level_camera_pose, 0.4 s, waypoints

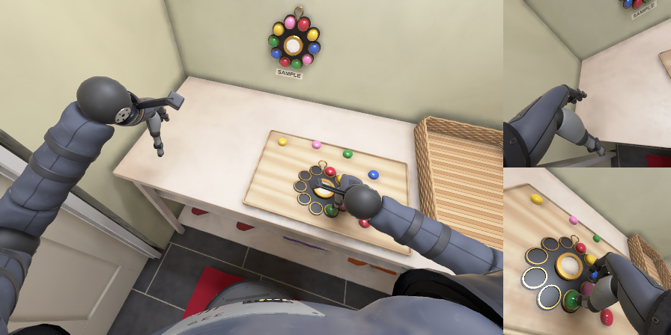R 266 632 303, 0 100 1, 42 -1 91, 26, tips 16 19 125, 15 75 125, 6 44 74, -10 41 65, -21 39 59. L -230 433 389, 0 100 0, 13 0 -99, 96, tips 15 12 123, 21 -106 124, 4 -106 125, -13 -107 122, -28 -104 102. Camera 1479, 0 83 55, 100 0 0
R567658326500600501542499591026t500500500i500500500m500500500r500500500l500500500 L442608347500600500513500401096t500500500i500500500m500500500r500500500l500500500

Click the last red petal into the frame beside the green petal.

R574655320500600501564500577026t499499500i500499500m499500500r500499501
